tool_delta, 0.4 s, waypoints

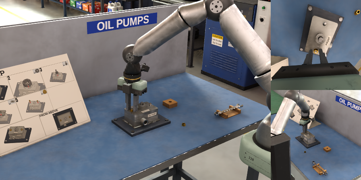R -7 648 1332, 0 100 0, 84 0 -54, 22. Base. Camera 734, 0 39 92, 100 -1 0

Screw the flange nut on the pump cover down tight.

R501501500500500390500 B500500500
